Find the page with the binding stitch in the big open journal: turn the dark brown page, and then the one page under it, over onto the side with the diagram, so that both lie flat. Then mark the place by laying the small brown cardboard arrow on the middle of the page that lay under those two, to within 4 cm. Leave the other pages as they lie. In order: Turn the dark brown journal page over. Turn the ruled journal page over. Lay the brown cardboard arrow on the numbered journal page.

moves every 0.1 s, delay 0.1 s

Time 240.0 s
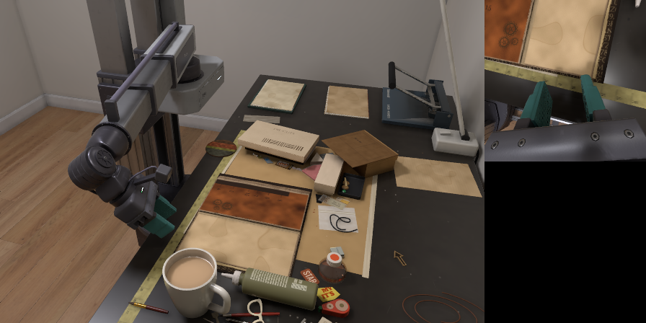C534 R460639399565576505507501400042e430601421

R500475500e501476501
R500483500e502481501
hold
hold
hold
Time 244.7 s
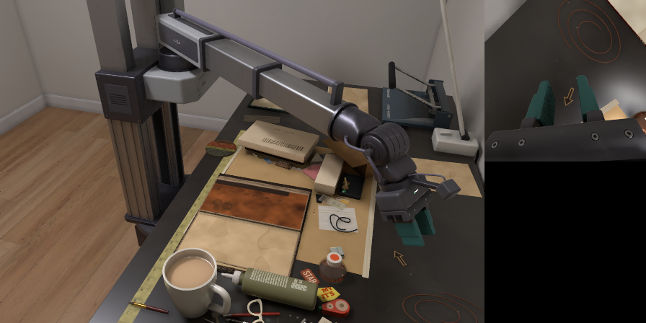C534 R582636380538582458426500432032e549596421

R500528500e501524499
R500530500e502524498
R500528500e501524499
R500524500e500524501
R500516500e499517502
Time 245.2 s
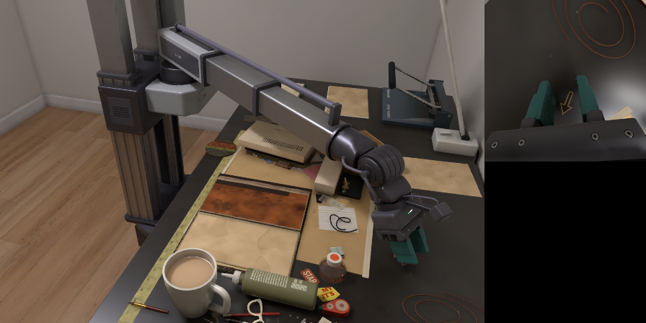C534 R582649380538583459426500432032e549609421

hold
hold
hold
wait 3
R500501500
R500502500
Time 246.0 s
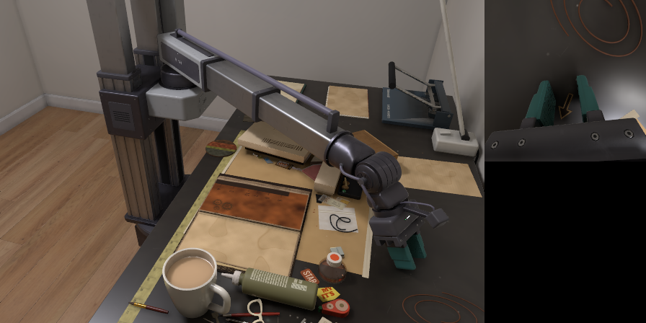C534 R582651380538582458426500432032e549611421

R500503500
R500504500
R500500500
hold
hold
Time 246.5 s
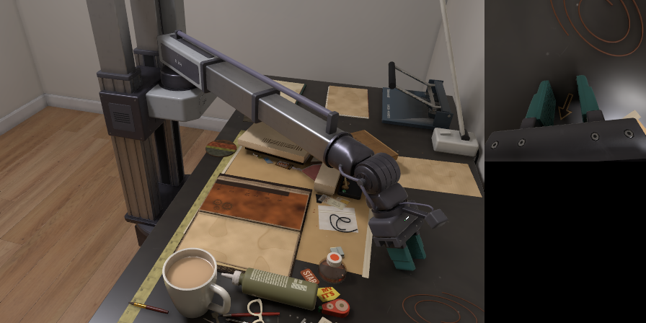C534 R582651380539582458426500432032e549611421

hold
hold
R500500500500500500468
hold
hold
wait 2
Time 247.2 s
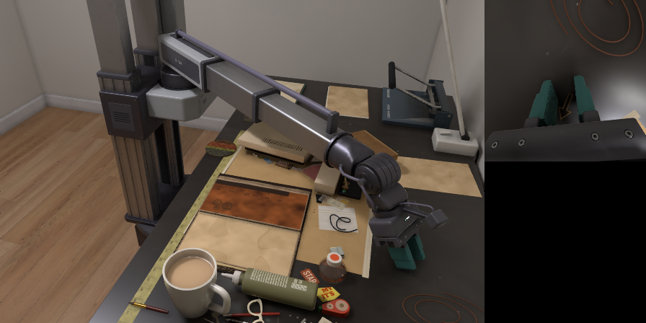C534 R582651380538582458426500432017e549611421

hold
hold
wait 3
R500499500
R500494500e500494500
R500485500e500485500
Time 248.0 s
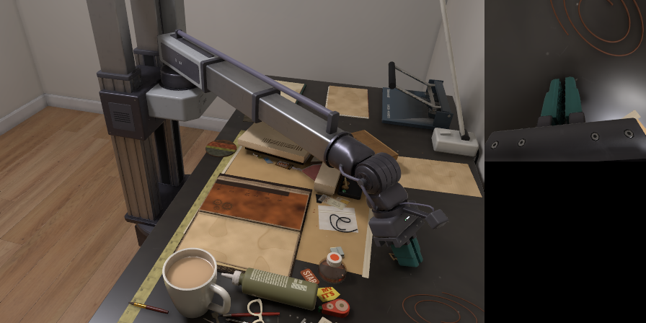C534 R582651380539582458426500432006e549611421

R500477500e499479501
R500472500e499476501
R500471500e499476501
R500474500e500476500
R500480500e501479499
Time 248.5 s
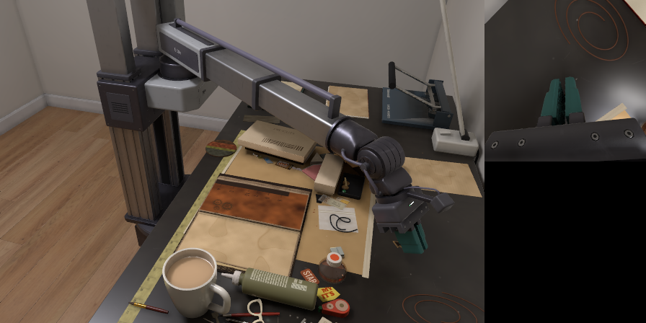C534 R582640380539582457426500432006e549599422

hold
hold
hold
hold
hold
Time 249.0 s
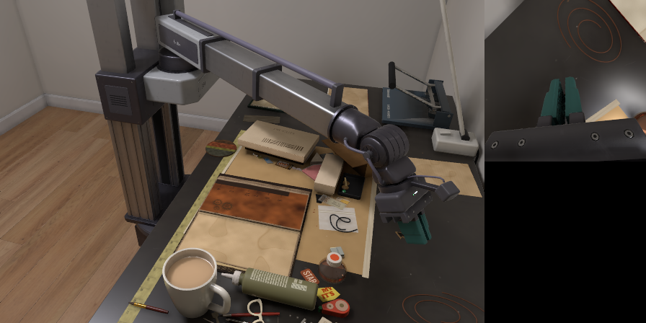C534 R582636380538582458426500432006e549596421

R483500511
R466500521500501500500
R454499528
R456500528500501500500
R456501527500501500500
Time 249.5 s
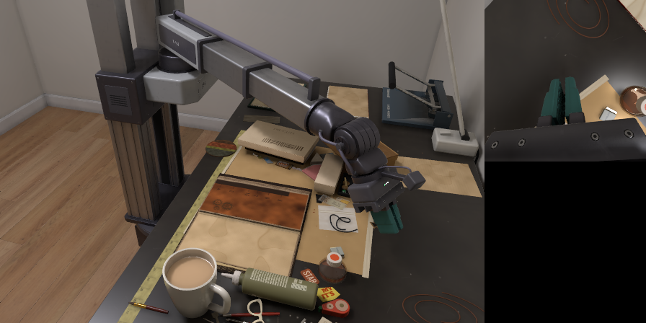C534 R566636390538582457426500433006e534596432

R456500528500501500500
R456500527500502500500
R455500528
R456501527
R455501527501501501500
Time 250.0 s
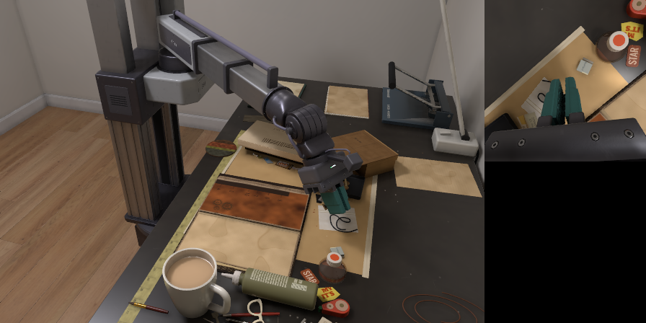C534 R544636403538582456424500435006e514596447

R457501527
R457500527500501500500
R456500528500501500500
R455500528500502500500
R457500527
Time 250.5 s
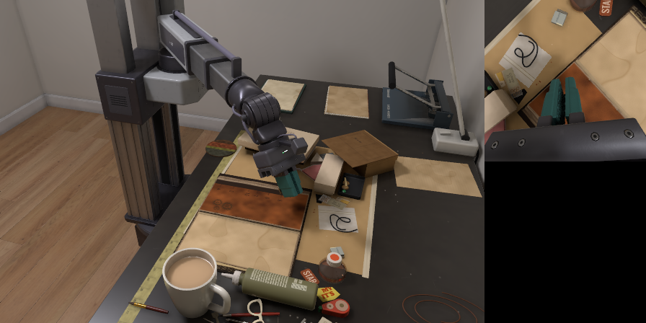C534 R521636417537582456423500436006e494596462

R460500525
R474500516
R490501507
hold
hold
